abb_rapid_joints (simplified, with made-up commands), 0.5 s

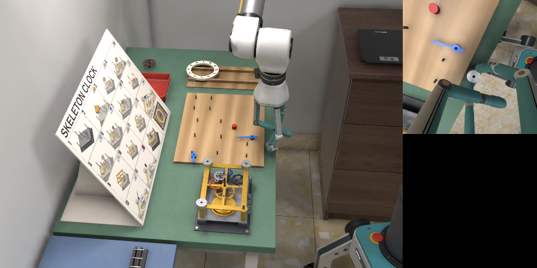R joints 110 33 -123 107 -84 63 88, 460 -85 21, 0 0 -100, -94 34 0, 47, tips 0 53 154, 16 8 199, -16 8 199. Torso joints 305. Base. Camera 770 931 946, -10 -76 -65, -99 15 -2
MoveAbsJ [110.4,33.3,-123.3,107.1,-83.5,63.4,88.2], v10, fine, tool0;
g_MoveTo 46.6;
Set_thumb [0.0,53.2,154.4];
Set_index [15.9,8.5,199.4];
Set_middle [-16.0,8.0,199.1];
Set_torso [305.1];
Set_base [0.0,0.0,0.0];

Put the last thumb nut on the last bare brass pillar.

MoveAbsJ [112.5,41.1,-124.7,105.0,-81.8,65.4,77.8], v150, fine, tool0;
g_MoveTo 32.0;
Set_thumb [0.0,53.3,154.4];
Set_index [7.6,7.8,197.1];
Set_middle [-7.8,6.9,196.8];
Set_torso [307.9];
